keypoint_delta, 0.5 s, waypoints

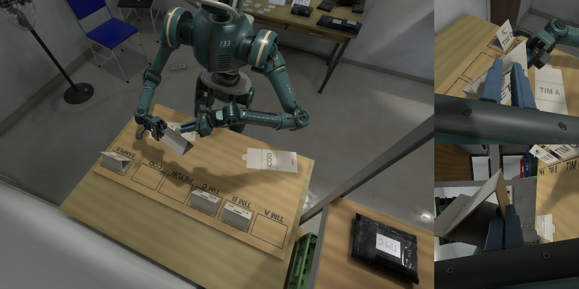R -205 846 542, 78 1 -62, -14 98 -15, 1. L -140 741 529, -91 42 0, 5 11 99, 12. Base. Camera 1050, 0 85 52, 100 0 0

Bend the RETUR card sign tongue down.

R509511486476504473473494472 L491537553498454382532457390
